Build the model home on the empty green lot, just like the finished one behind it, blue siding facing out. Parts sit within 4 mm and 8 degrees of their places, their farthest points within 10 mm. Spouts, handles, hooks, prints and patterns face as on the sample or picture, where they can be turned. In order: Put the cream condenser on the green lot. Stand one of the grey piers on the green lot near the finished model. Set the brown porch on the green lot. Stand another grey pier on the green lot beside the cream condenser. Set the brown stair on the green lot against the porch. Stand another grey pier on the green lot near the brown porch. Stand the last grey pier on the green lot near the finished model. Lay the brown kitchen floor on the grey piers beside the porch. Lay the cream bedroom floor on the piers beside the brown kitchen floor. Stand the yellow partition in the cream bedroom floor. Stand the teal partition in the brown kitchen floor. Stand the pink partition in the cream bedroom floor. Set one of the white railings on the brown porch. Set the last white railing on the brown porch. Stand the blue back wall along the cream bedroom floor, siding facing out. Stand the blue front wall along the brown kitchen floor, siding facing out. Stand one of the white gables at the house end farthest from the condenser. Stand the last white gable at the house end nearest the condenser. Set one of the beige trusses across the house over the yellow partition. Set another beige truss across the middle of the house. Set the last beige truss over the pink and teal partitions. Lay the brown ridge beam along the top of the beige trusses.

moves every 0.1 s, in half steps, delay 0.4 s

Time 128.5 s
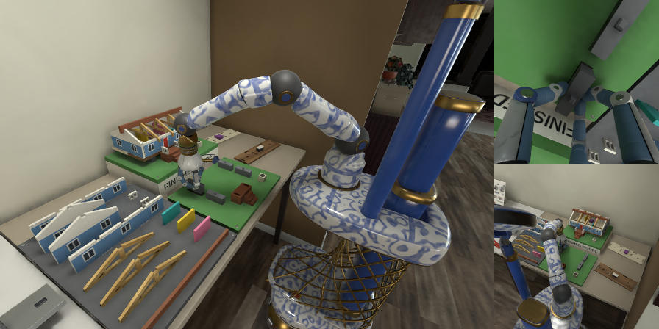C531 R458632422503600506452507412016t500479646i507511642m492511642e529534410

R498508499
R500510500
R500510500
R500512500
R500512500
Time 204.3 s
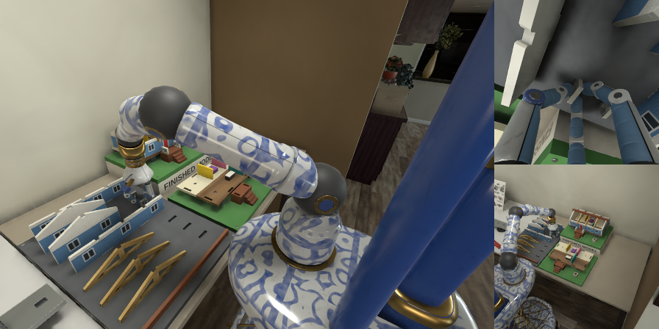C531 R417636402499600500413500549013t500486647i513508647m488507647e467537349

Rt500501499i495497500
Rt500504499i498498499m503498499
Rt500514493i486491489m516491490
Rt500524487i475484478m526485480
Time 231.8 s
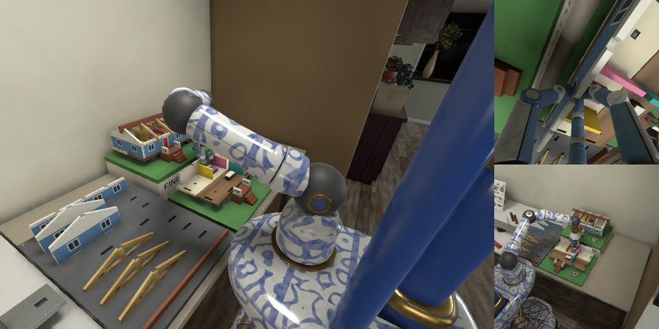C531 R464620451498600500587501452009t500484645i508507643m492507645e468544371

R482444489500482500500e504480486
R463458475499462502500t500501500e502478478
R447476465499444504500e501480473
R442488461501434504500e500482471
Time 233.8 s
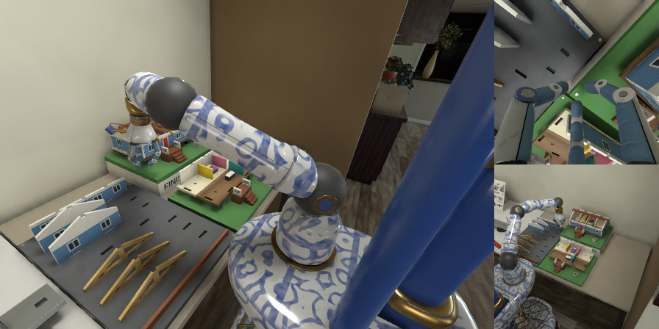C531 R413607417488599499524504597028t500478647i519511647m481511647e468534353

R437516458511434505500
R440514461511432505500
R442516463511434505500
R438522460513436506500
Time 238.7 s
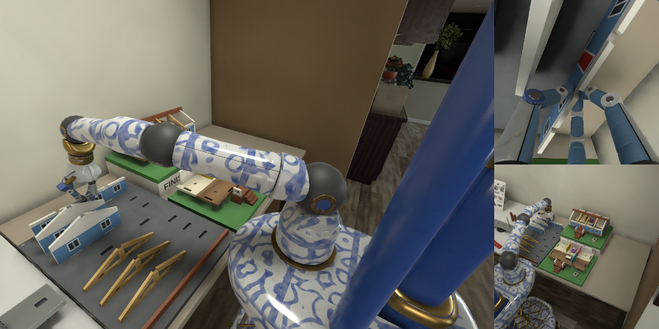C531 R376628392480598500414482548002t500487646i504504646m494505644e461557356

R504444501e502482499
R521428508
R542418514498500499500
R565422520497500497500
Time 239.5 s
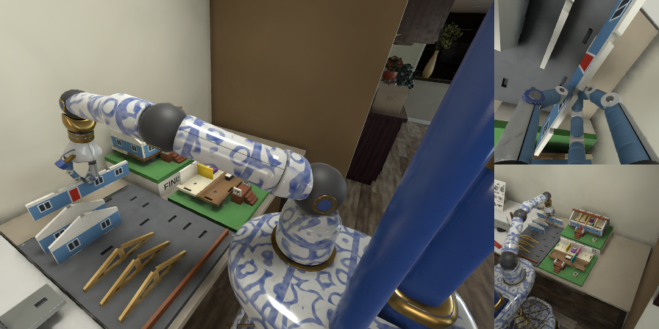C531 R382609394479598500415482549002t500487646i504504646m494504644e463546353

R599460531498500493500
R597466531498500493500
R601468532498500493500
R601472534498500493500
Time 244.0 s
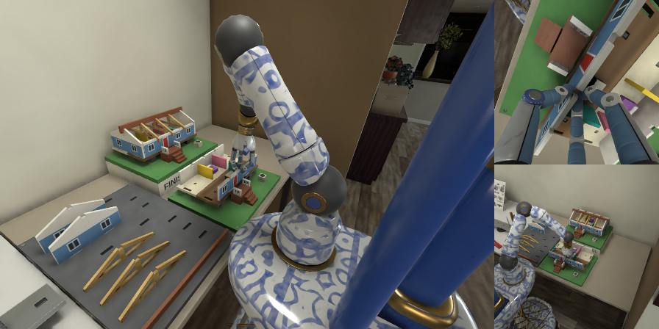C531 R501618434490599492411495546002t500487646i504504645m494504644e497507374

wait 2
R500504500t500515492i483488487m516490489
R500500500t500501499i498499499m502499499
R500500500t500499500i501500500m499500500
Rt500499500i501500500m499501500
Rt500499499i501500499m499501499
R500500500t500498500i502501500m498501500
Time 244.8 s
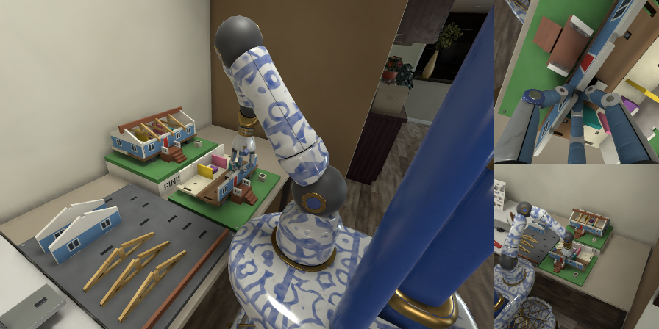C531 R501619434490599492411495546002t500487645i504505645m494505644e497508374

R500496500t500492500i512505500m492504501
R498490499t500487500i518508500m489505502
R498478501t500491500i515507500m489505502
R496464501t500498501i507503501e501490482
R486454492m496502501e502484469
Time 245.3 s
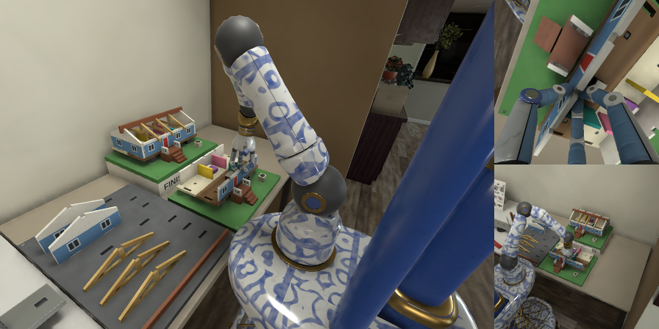C531 R501619434490599492411495546008t500484646i506506645m492506644e497508374

R468452479501500498500e507478458
R444462462e505480445
R421474447501502498500e497486437
R409484438501502496500e491490435
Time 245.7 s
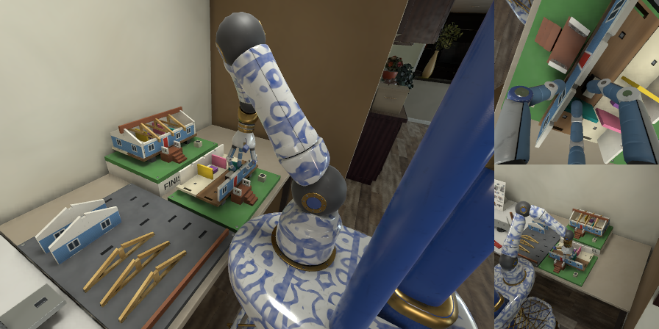C531 R501614434490599492411495546034t500473646i522513646m481511646e498506372

R407490437503500497500e487494441
R407494437502500499500e486500444
R408494435e483506448
R408494435501502498500
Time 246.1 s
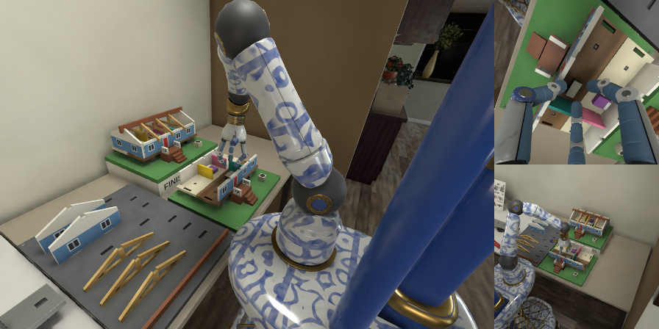C531 R489606426491599493411495546034t500475647i522513647m479512646e499502361

R407496437
R409498440502500499500
R407498437
R408500435501500498500e472526459
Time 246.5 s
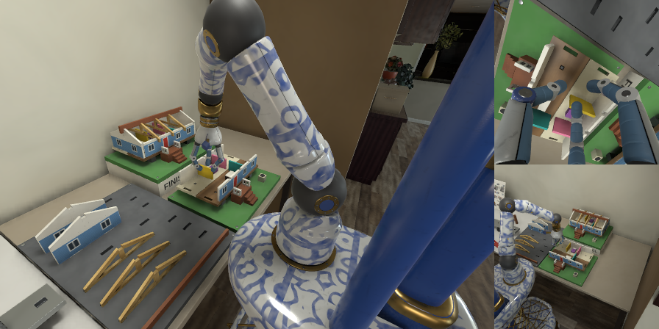C531 R470604413493600494411497546034t500475647i522513647m479512646e495502348

R407500437e467532460
R407502437502502499500
R407502437
R407504437
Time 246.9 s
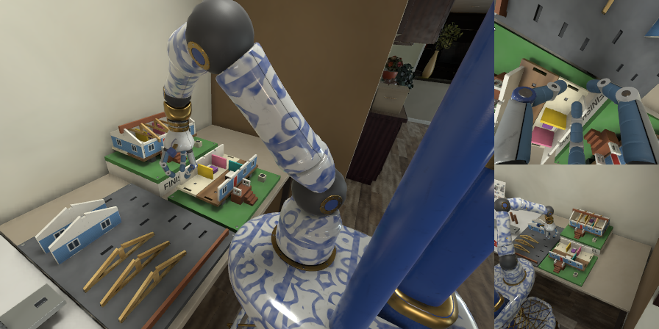C531 R450604399496600496412498547034t500475647i522513647m479512646e491505339

R407506437500500500500
R407506437502500499500e462550479
R409508438502500499500e461556483
R411510440e460558493
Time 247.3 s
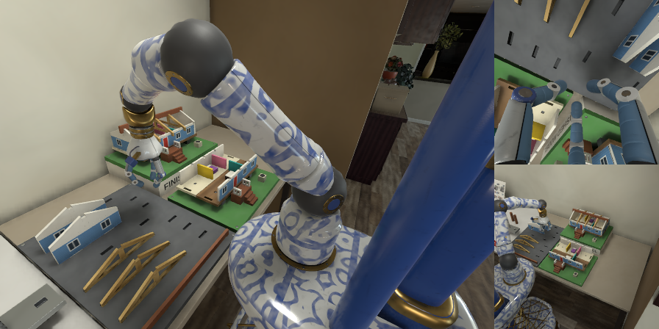C531 R431604386498600498412499548034t500475647i522513647m479512646e484513331

R416514444500500500500
R430518454
R447520465500502500500
R471512484
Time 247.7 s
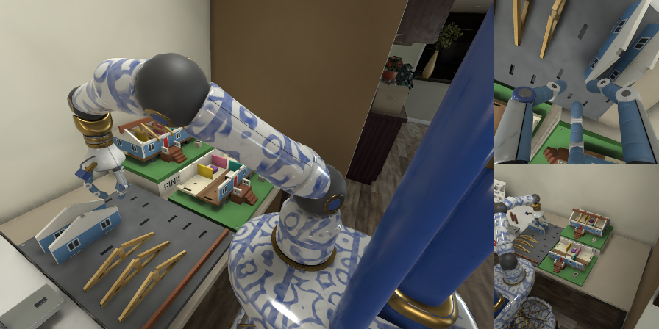C531 R411605372500600499412500548034t500475647i522513647m479512646e476523327

R491504495499500502500
R499498502
hold
R499500502t500504500i498499500m502499500
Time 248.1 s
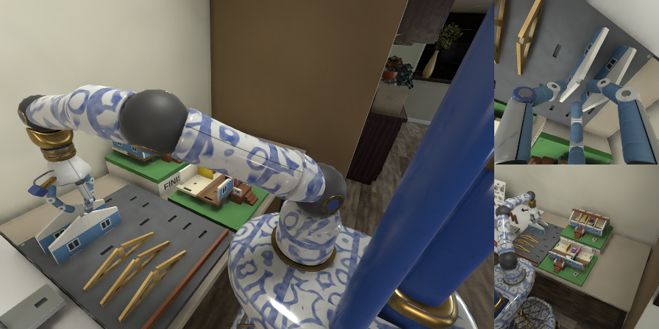C531 R396609361501600500413501548034t500475647i522513647m479512646e469535328

R501512502t500506500i496498500m504498500
R502526501t500506500
R502536501t500506500i496497500m504498500
R502538501t500506500i496497500m504497500
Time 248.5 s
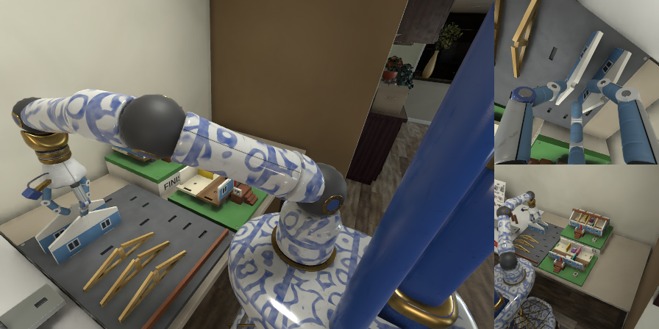C531 R395609361500600499413501549034t500475647i522513647m479512646e468536329

R502534501t500506500i496497500m504497500
R500524500t500506500i496498500m504497500
R500512500t500506500i495498500m504498500
Rt500500499i499500500m504497500
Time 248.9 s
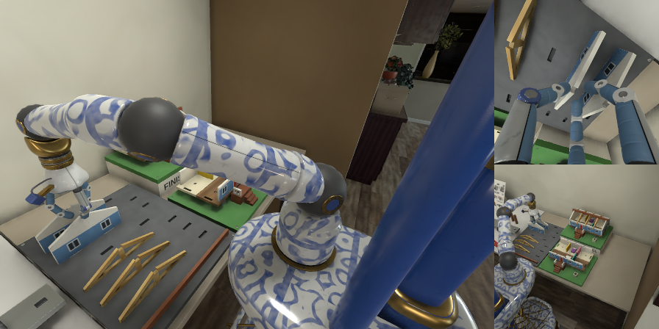C531 R395614361500600499412501548024t500482647i518511647m483510646e468537328

Rt500499499m505497500
Ri501499499m505496499
Rm506496499
R500502500i501500500m506496499
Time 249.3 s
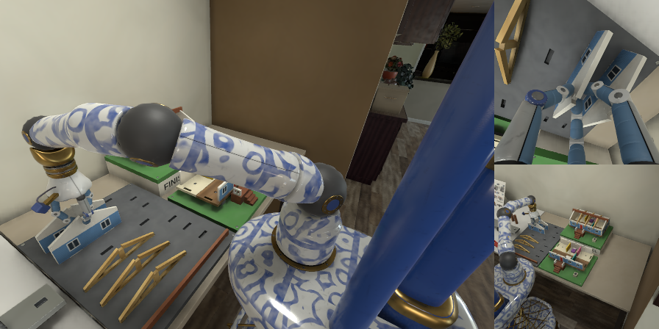C531 R395619361500600499413500548014t500488647i514509647m487508647e467539328

Rm506496499
hold
Rt500511495i487493493m514491490
Rt500520489i476486484m526484479
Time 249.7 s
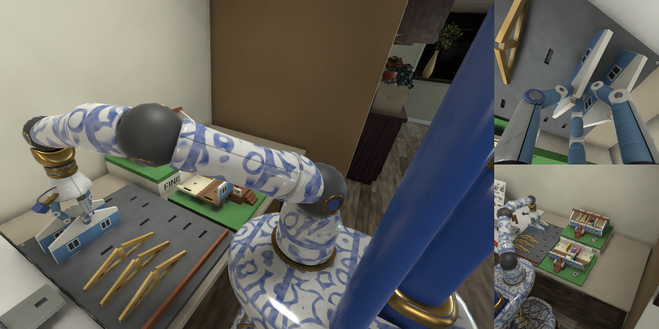C531 R395619361500600499413500548012t500486647i514508646m490507648e467539328

Rt500527482i470482475m532480469
Ri475484479m530480471
Ri477484480m529479472
R500492500t500525484m528479473
R500480500i478483481
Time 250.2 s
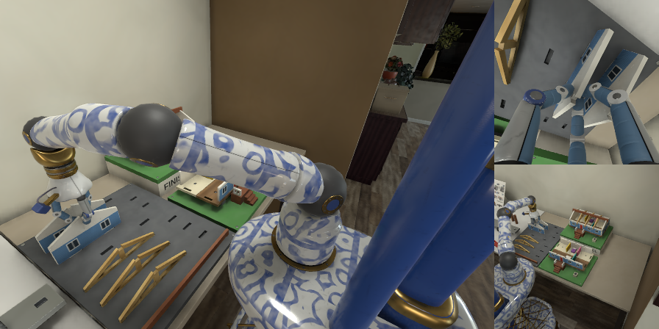C531 R395620361500600499413501548005t500488646i509506644m494506647e467539328

R507464504500504500500
R518452511500510500500
R538448527500524500500e522460489
R561448542499544502500m527477473e531448484
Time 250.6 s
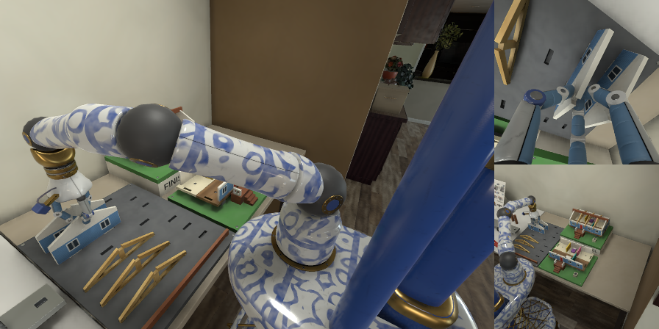C531 R395619361500600499413501549003t500489645i507506643m495506646e467539328

R581454553498560501500e537444485
R593462563498566499500e536448491
R600470567499568498500e533456494
R602478567499566498500
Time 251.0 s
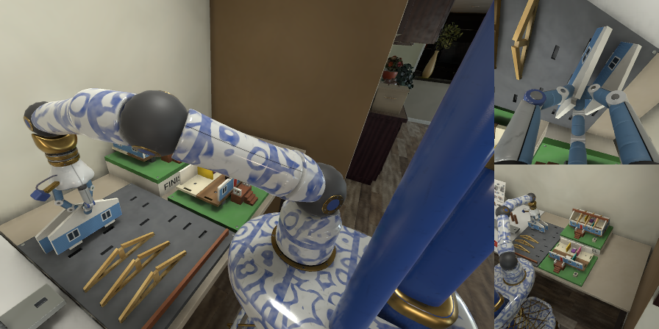C531 R399611364500600499417500556003t500489645i507506643m496506646e470533327

R602484567499564498500
R601488569499564498500i478483481m526476473
R601492569499564498500e514482510
R602496567499566498500e507490512
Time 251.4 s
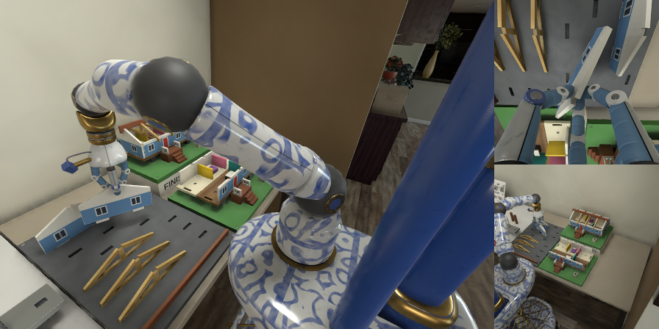C531 R417602376498600498450501587003t500489645i507506643m496506646e478521325

R600500567499566498500e500494516
R597504564499566498500t500526483i479483482m525476473e494500523
R584512556499556496500
R566520545499540496500
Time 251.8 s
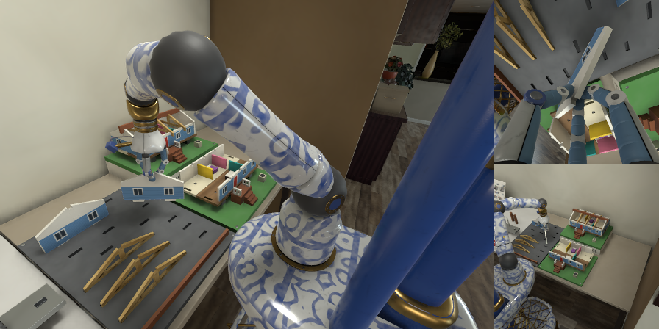C531 R439600390498600497495503600003t500489645i507506643m496506646e483515327

R542518528501522498500
R519510514
hold
R498498499501500498500i480483483m525475473
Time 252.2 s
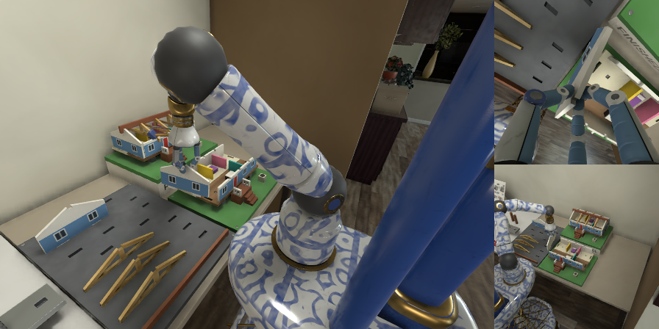C531 R459601404497600496540505591003t500489645i507506643m496506646e483514332

hold
hold
R501502502501502498500
R505504505501504496500
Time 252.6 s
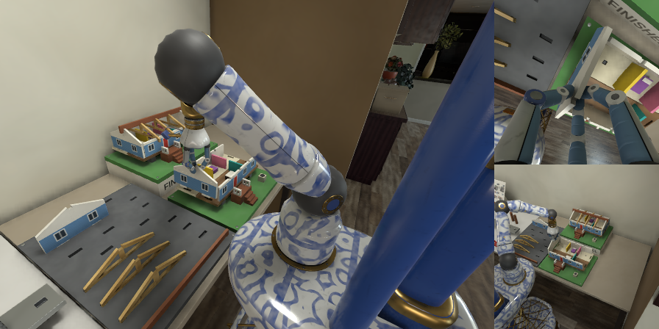C531 R464604407498600497549504587003t500489645i507506643m496506646e482515334

R507504506504504495500t499526482i481484484m524475474
R505504504504504495500
R504508501501502496500
R501510502
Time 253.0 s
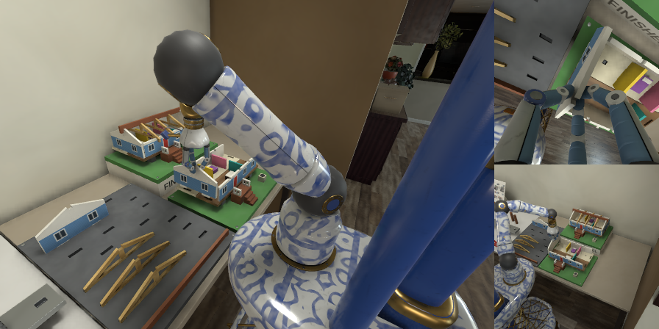C531 R464604407499600497550503587003t500489645i507506643m496506646e481515334

R499510502
R500510500
R501510498t499527482i482484485m524474474
R501510498
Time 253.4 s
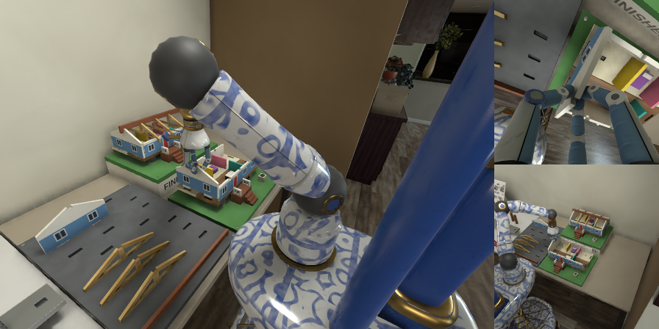C531 R465605408502600498552500585003t500489645i507506643m496506646e480517334

R500510500
R500512500
R500514500
R500518500
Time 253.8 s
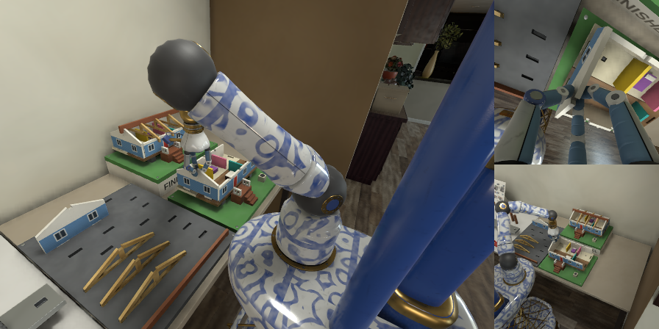C531 R465608409502600498552500585003t500489645i507506643m495506646e479518335

Rt499527482i483484486m523474474
hold
hold
R500506500t500516491i490491493m515484487
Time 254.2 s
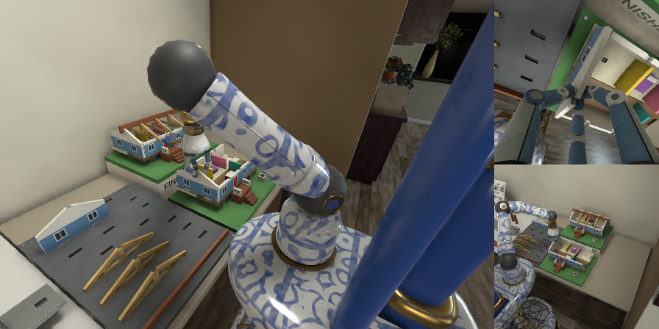C531 R465609409502600498552500585003t500489645i508506643m496506646e478518335

R500500500t500502499i499499499m502498499
Rt500499500i501500500m499500500
Rt500499500i501501500m499500500
Rt500499499m499500499
Rt500498500i502501500m498500500
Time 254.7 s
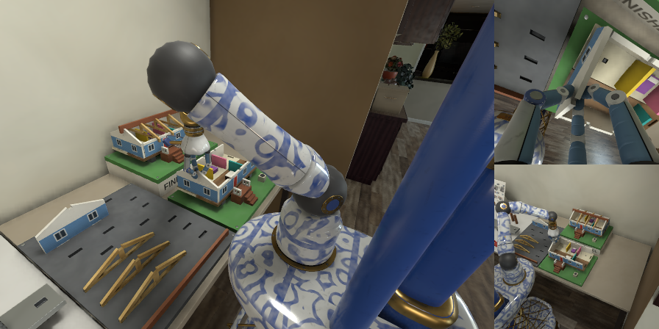C531 R465610409502600498552501585003t500489645i508506644m495506646e478518335

R500498500t500491500i509504501m488505500
R500490500t500487501i514507502m482507500
R502476501t500490501i511505502m484506500
R499464502t500497500i505502501m492503500e508490494
R490450497500496500500t500501500i501500501m498500501e513488489
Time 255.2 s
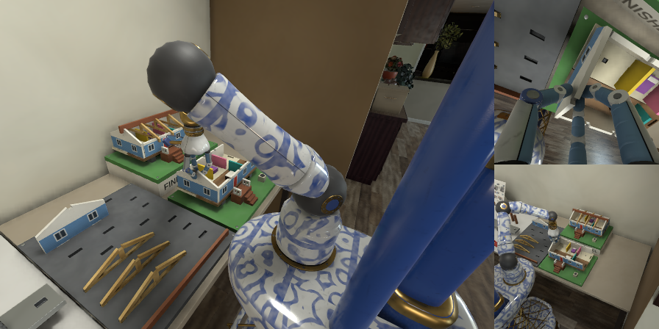C531 R465610409502600498552500585009t500485646i510507644m493508646e478518335

R476442489500486500500e516484486
R445454473499466502500m501499500e515488483
R414472460499448504500e509494484
R395488451499438504500e502502486
